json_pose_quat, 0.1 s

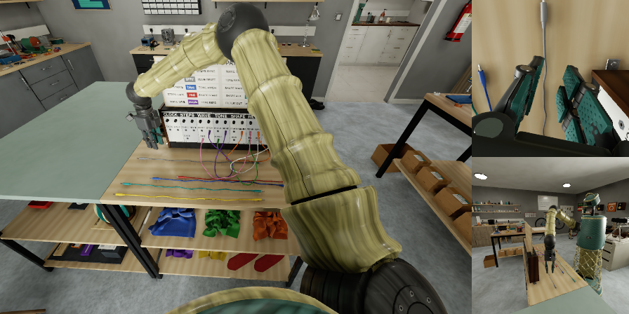R 910 -193 96, 1 0 -100, 55 -83 0, 28. Base. Head -37 40. Camera 118 -52 621, 61 -46 -65, -60 -80 0
{"arm": {"position": [0.910, -0.193, 0.096], "rotation": [0.000, -0.958, -0.288, -0.006], "gripper": 0.028}, "base": [0.000, 0.000, 0.000], "head": [-0.645, 0.705]}

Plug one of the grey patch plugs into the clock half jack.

{"arm": {"position": [0.933, -0.157, 0.074], "rotation": [-0.002, -0.917, -0.398, -0.002]}}
